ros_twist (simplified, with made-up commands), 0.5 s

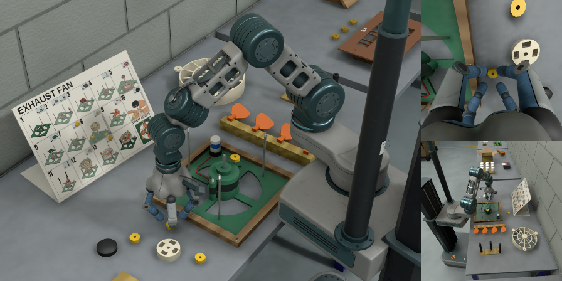R 333 379 846, 0 -1 -100, 57 82 -1, 35, tips 0 -27 157, 27 0 157, 0 27 157, -26 0 157. Base. Camera -609 1089 2024, 58 -52 -63, -67 -74 0

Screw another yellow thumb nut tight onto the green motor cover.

twist: {linear: {x: 0.000, y: 0.003, z: -0.005}, angular: {x: 0.00, y: 0.00, z: 0.00}}
gripper: {position: 0.035}
thumb: {thumb_x: 0.000, thumb_y: 0.000, thumb_z: 0.000}
index: {index_x: 0.000, index_y: 0.000, index_z: 0.000}
middle: {middle_x: 0.000, middle_y: 0.000, middle_z: 0.000}
ring: {ring_x: 0.000, ring_y: 0.000, ring_z: 0.000}
cmd_vel: {linear: {x: 0.000, y: 0.000}, angular: {z: 0.000}}
